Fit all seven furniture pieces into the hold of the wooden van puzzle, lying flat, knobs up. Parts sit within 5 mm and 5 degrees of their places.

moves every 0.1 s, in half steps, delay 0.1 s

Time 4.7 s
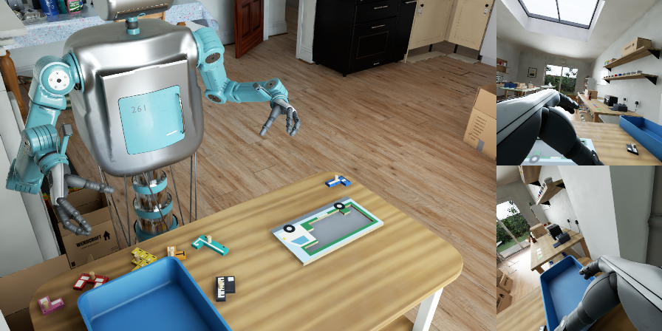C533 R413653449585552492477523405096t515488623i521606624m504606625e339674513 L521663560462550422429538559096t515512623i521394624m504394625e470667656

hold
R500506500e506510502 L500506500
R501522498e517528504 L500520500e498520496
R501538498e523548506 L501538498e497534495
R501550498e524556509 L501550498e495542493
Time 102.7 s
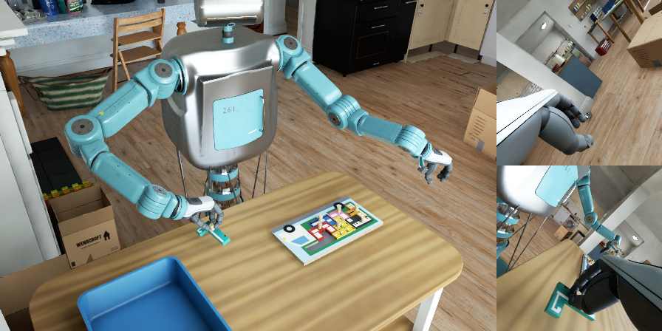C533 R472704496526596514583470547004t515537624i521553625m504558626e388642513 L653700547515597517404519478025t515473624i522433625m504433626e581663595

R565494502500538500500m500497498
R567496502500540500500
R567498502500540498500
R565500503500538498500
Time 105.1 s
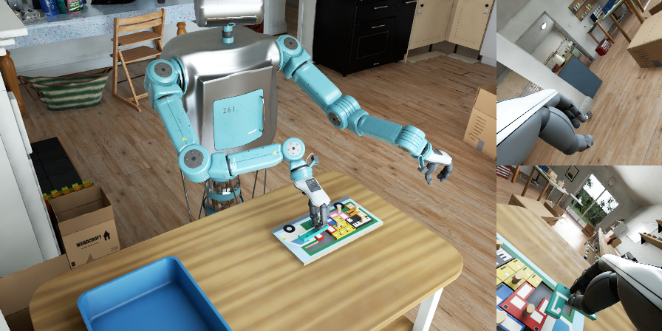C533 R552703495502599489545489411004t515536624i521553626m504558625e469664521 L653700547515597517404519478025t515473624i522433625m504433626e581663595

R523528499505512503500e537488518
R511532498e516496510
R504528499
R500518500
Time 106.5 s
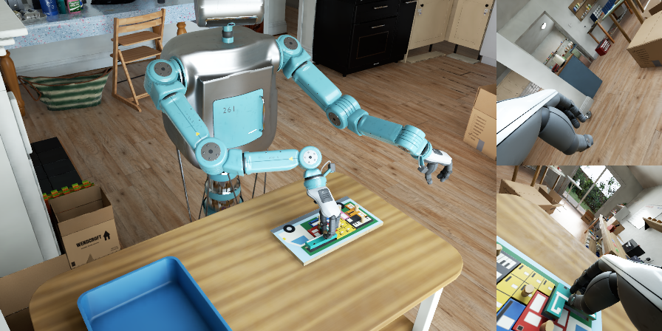C533 R557711496500600496540496408004t515537624i521553626m504558625e473664523 L653700547515597517404519478025t515473624i522433625m504433626e582663595

R500506500
R500506500
R500510500
R500512500
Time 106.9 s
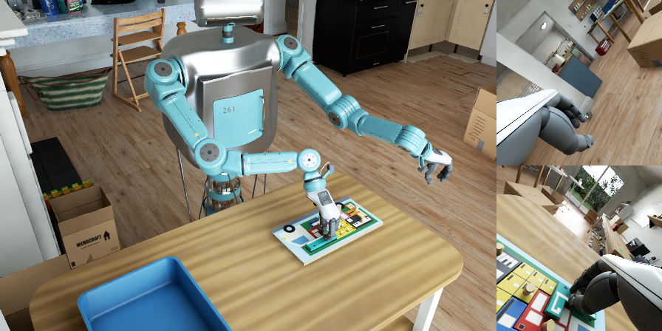C533 R557713496501600498541498409004t515537624i521553626m504558625e472664524 L653700547515597517404519478025t515473624i522433625m504433626e581663595

R500510500
R500506500
R500506500
R500506500
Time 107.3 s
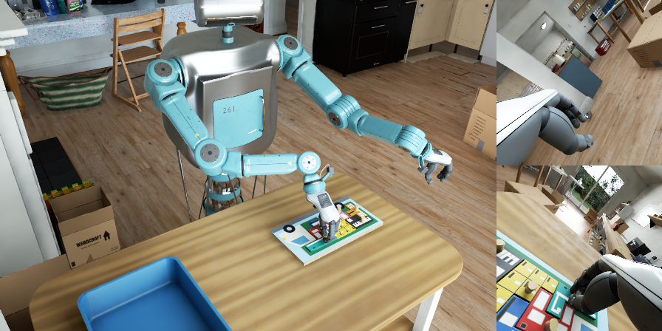C533 R557714496501600498541498409004t515537624i521553626m504558625e472665524 L653700547515597517404519478025t515473624i522433625m504433626e581663595

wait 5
R500502500t500502500m500499500
Rt500499500i500501500m500499500
Rm500501500
R500502500t500498500i500502500m500502500
Rt500498500i500503500m500503500
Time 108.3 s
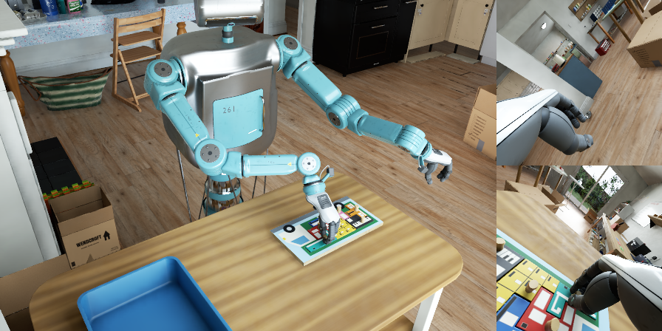C533 R557715496501600498541498409006t515535624i521554626m504558625e472665524 L653700547515597517404519478025t515473624i522433625m504433626e581663595

Rt500497500i500503500m500503500
Rt500494500i500510500m500506500
Rt500495500m500504500
hold
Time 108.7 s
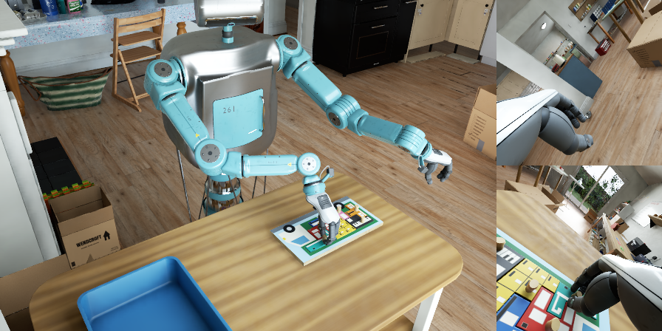C533 R557716496501600498541498409013t515532624i521558625m504562625e472665524 L653700547515597517404519478025t515473624i522433625m504433626e581663595

R500492500
R500472500
R499456496496500499500t500497500i500504500m500504500
R497452493489498496500t500491500i500509500m500509500
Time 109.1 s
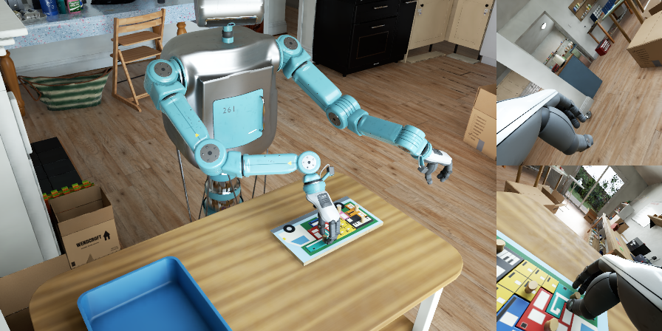C533 R557712496501600498541498409021t515529624i521565625m504565625e472664523 L653700547515597517404519478025t515473624i522433625m504433626e581663595

R497452485481496492500t500486500i500514500m500514500
R494452468474494488500t500483500i500516500m500516500e469494473
R490454451470492486500e462492467
R488458440470492486500e460492469
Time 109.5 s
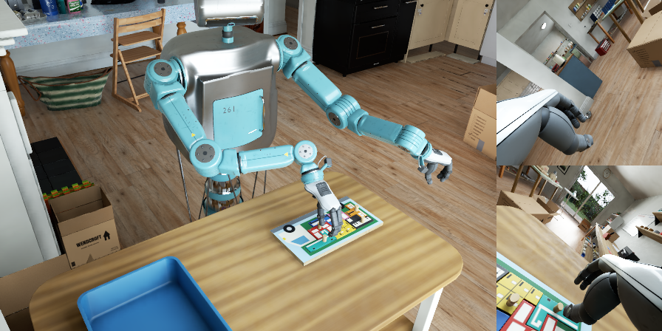C533 R556703492507599485543484411047t515516625i521578626m504578625e468663520 L653700547515597517404519478025t515473624i522433625m504433626e582663595

R490460432476490487500
R490460424487490493500
R488458420497492497500
R491462427500492500500
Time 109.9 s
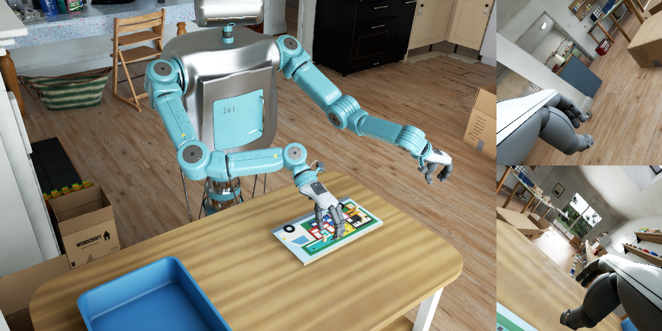C533 R554694477516594470546466418060t515509625i521584625m504584625e461661513 L653700547515597517404519478025t515473624i522433625m504433626e582663595

R492468439500492500500
R494476452500494500500
R495482464
R496492481
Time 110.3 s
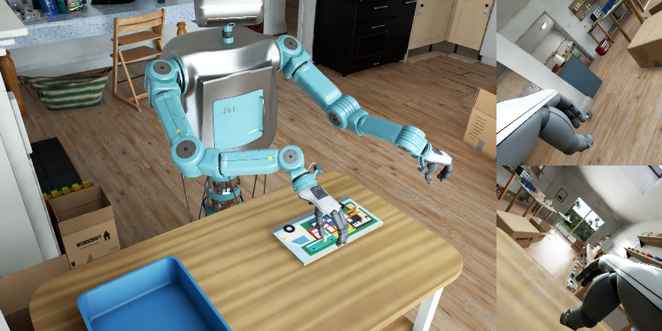C533 R553687463518594471551466421060t515509625i521584625m504584625e459655509 L653700547515597517404519478025t515473624i522433625m504433626e582663595

R499496494
hold
hold
hold
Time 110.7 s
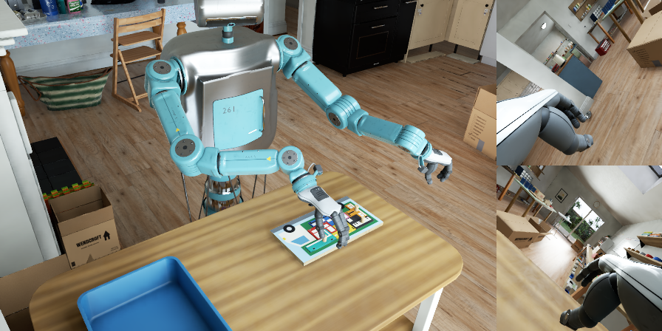C533 R552685461518594471551466421060t515509625i521584625m504584625e459654509 L653700547515597517404519478025t515473624i522433625m504433626e582663595

hold
hold
hold
hold
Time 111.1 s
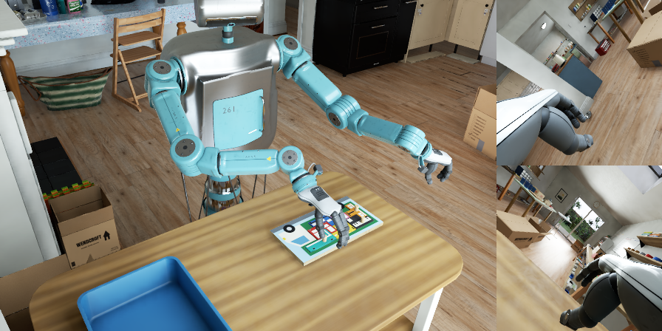C533 R552685461518594471551466421060t515509625i521584625m504584625e459654509 L653700547515597517404519478025t515473624i522433625m504433626e582663595

hold
hold
hold
hold
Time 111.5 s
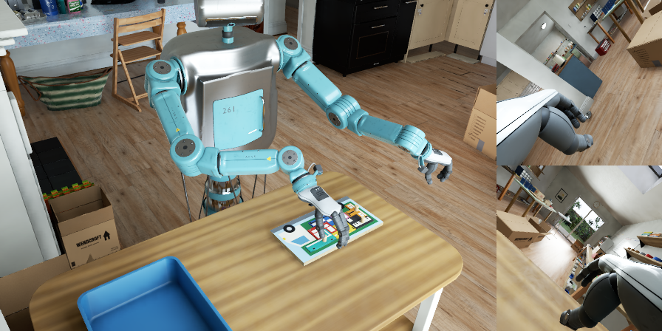C533 R552685461518594471551466421060t515509625i521584625m504584625e459654509 L653700547515597517404519478025t515473624i522433625m504433626e582663595

done
